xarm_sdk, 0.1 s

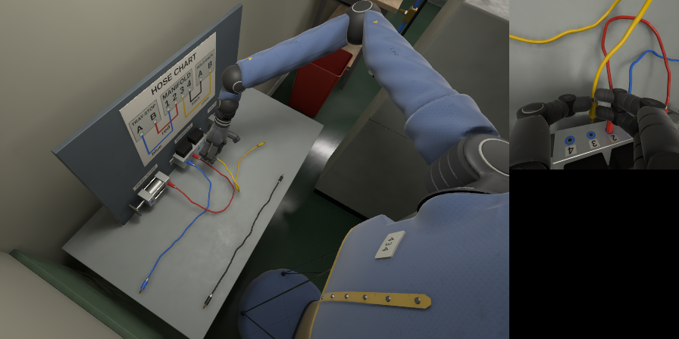R 706 -273 73, 2 33 -94, 0 94 33, 3, tips 0 -15 158, 15 9 161, -15 13 161. Base. Camera 383 208 1011, 13 -49 -86, -86 -49 15
arm.set_servo_cartesian([705.5, -272.7, 72.9, 160.7, 0.9, 180.0])
arm.set_gripper_position(19)
arm.move_thumb(0.0, -14.6, 157.8)
arm.move_index(15.2, 9.5, 160.8)
arm.move_middle(-15.2, 13.0, 160.5)
base.move(0.0, 0.0, 0.0)

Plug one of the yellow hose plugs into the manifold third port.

arm.set_servo_cartesian([718.1, -272.0, 71.3, 160.7, 0.8, 180.0])
arm.set_gripper_position(0)
arm.move_thumb(0.0, -2.6, 150.8)
arm.move_index(15.2, -2.5, 153.8)
arm.move_middle(-15.2, 1.0, 154.5)
